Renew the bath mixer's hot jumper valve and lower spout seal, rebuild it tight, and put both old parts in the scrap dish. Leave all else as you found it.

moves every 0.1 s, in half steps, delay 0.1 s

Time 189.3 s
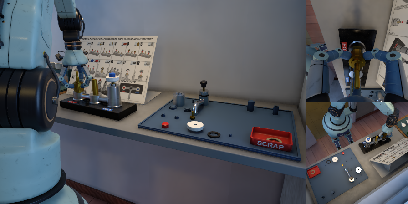C518 R423555468500600500579500561031t500477632i520512632m479511632e439446395

R498498499500398500500
R500498500500396500500
R500498500500398500500
R498498499500398500500
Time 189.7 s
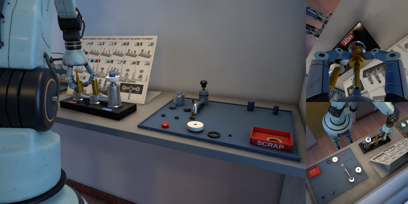C518 R423554468500600500513500599031t500477632i520512632m479511632e439446395

R498498499500396500500
R498498499500396500500
R498498499501398498500i485487489m519492488
R500498500500398500500
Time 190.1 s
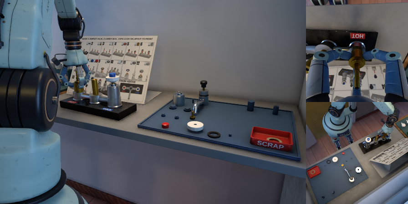C518 R423554468500600500440500580031t500477632i520512632m479510632e439446395

R500498500500396500500
R498498499502396501500
R498498499502396501500
R498500499500398500500
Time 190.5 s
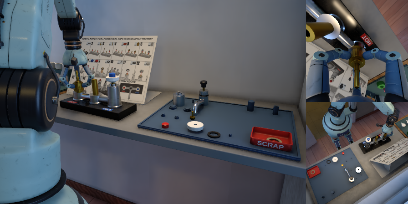C518 R423554468500600500400500504031t500476632i520512632m480511632e439446395

R500500500500398500500
R500498500500398500500
R500498500500396500500
R500500500500396500500
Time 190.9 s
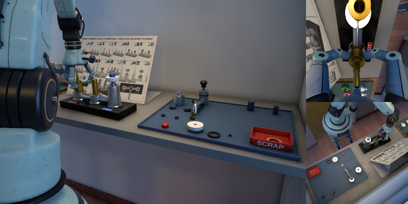C518 R423554468500600500420500440031t500476632i520512632m480511632e439446395

R500500500502398501500
R500498500502398501500
R500498500500402500500
R500500500500438500500
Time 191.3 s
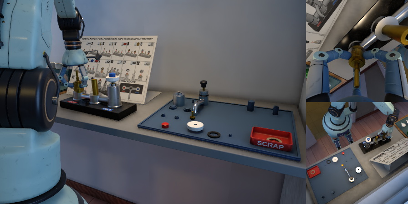C518 R423554468500600500485500401031t500476632i521512632m480511632e439446395

Rt500513493i485487488m518493488
hold
hold
Rt500507497i492493495m510496495
R500500500500502500500t500499500i499500500m500499500
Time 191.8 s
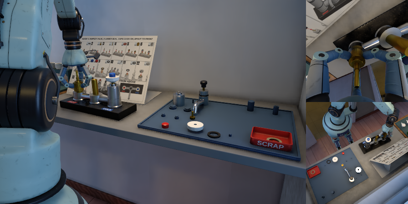C518 R423554468500600500503500400031t500476632i521511632m480511632e439446395

R500500500500504500500t500498500i501501500m498501500
R500500500500510500500t500496500i503502500m496502500
R499500502499546502500t500493501i505504500m494504500
R499500502499582502500t500494500i506504500m494504500
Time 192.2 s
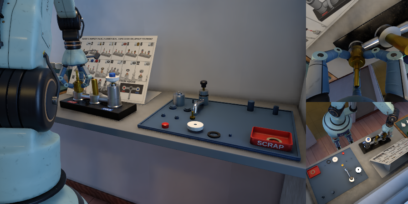C518 R423554468500600500499500400036t500474633i523512633m478512632e439446395

R500500500500598500500t500497500i504503500m496503500
R501500498500602500500i501501500m499501500
R500500500500602500500
R500500500498602499500
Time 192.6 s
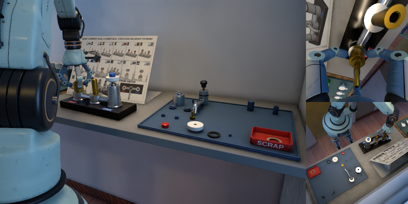C518 R423554468500600500435500424047t500469633i528516633m473516632e439446395

R500500500498602499500
R500500500500602500500
R500500500500602500500
R500500500500602500500
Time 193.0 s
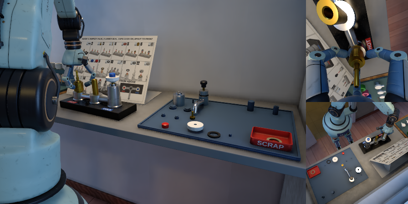C518 R423554468500600500400500491046t500469633i527516633m473515632e439446395

R500500500500602500500
R500500500500602500500
R500500500500602500500
R500500500500600500500
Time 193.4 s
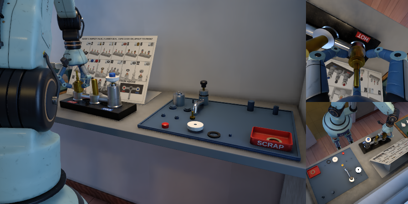C518 R423554468500600500423500563046t500469633i527516633m473515632e439446395

R500500500500602500500
R500500500500604500500
R500500500500602500500
R500500500500600500500
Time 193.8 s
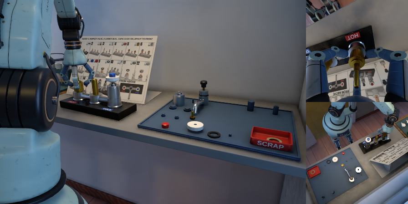C518 R423554468500600500490500599046t500469633i527516633m473515632e439446395

R500500500500602500500
R500500500500602500500
R500500500500602500500
R500500500500602500500
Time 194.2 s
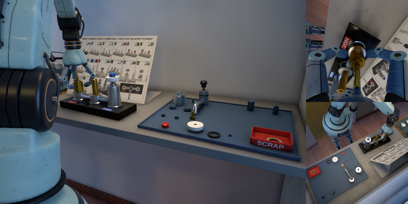C518 R423554468500600500562500579046t500469633i527516633m473515632e439446395

R500500500500602500500
R500500500500602500500
R500500500500602500500
R500500500501602498500
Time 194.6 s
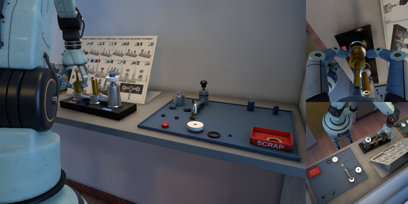C518 R423554468500600499599500513046t500469633i527516633m473515632e439446395

R500500500501602498500
R500500500500600500500
R500500500500600500500
R500500500500596500500
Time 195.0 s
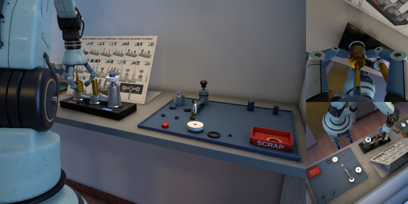C518 R423554468500600500580500440046t500469633i527516633m473515632e439446395

R500500500500558500500
R500500500500520500500
hold
hold
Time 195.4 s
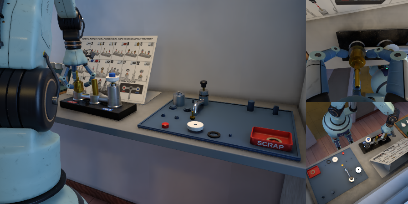C518 R423554468500600500545500411046t500469633i527516633m473515632e439446395

Rt500504500i496497500m504498500
hold
Rt500503500i496497500m504498500
Rt500505500i495497500m504498500
Rt500505500m504498500
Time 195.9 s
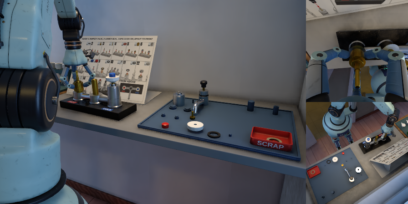C518 R423554468500600500545500411039t500472633i524513633m476514632e439446395

Ri499500500m504498500
Rt500500499i496498498m503498499
Rt500505496i490494493m509495494
R500500500500494500500t500508495i485492491m513492492
R500500500500456500500m512493492
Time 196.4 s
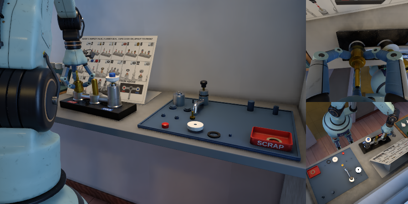C518 R423554468500600500546500411033t500475632i522512633m479512633e439446395

R500498500500414500500i487493493
R498498499500396500500t500508496m513494493
R498498499500394500500t500509495i486491491m515493491
R498498499500392500500t500510494i484490489m516492489
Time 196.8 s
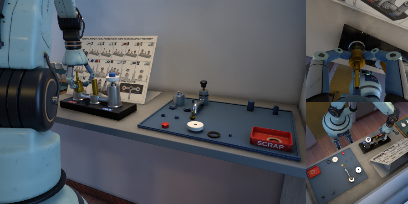C518 R423554468500600500585500447031t500476632i520512632m479511632e439446395

R500498500500390500500t500511494i484489489m517492489
R500498500500392500500
R498498499500394500500
R498498499500392500500
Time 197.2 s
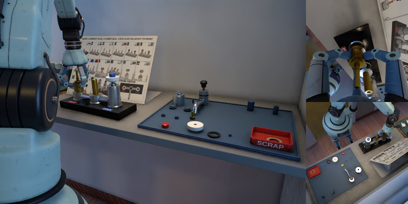C518 R423554468500600500597500526031t500476632i520512632m479511632e439446395

R500498500500392500500
R500498500500392500500
R498498499500394500500
R498498499500392500500
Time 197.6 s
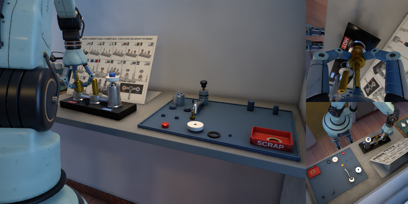C518 R423554468500600500548500588031t500476632i520512632m479511632e439446395

R500498500500392500500
R500498500500390500500
R498498499500390500500
R498498499500392500500
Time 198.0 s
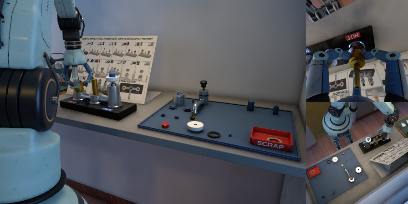C518 R423554468500600500468500595031t500476632i520512632m479511632e439446395

R500498500500392500500
R500498500500392500500
R500498500500392500500
R498498499500392500500
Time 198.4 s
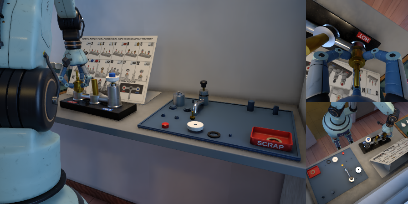C518 R423554468500600500405500533031t500476632i520512632m479511632e439446395

R500498500500400500500
R500496500500438500500i485488489m518493489
R500494500500478500500
Rt500510495i487489491m516494491
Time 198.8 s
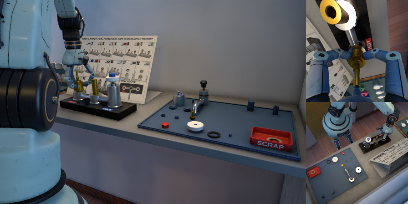C518 R423554468500600500403500475031t500476632i521512632m480511632e439446394

Rt500507496i489492493m512496493
hold
Rt500508495i487492492m513495493
Rt500506497i491494495m509496495
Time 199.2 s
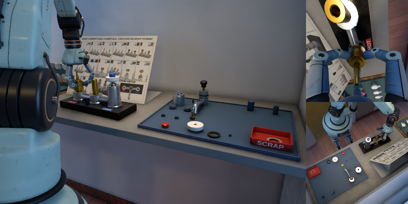C518 R423553468500600500403500474031t500476632i521511632m480512632e439446394

R500500500500502500500t500502499i497498499m503499499
Rt500499500i501500500m499500500
R500498500500504500500t500497500i502502500m497502500
R500496500t500495500i504502499m496502499
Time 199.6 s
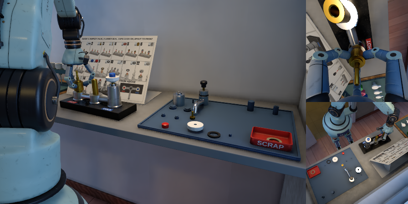C518 R423554468500600500403500476034t500475633i523511633m479512632e439446395

R498488499t500495500i504503499m495503500
R498482499t500497500
R500478500i501502500m498501501
R502476501
